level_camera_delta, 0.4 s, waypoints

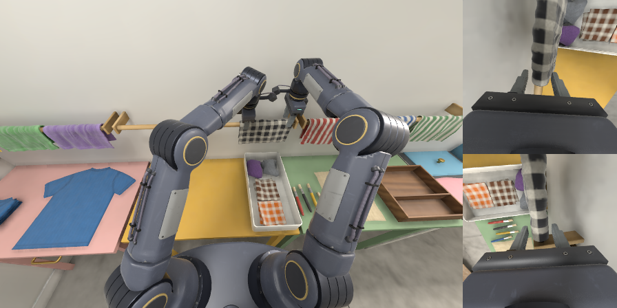R 252 422 574, 0 99 14, -4 -14 99, 48. L 62 423 562, -1 94 34, 4 34 -94, 48. Base. Head -3 49. Camera 803, 0 75 66, 100 0 0

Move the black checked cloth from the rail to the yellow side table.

R500520503500500500497 L499519506500500500500 E499500
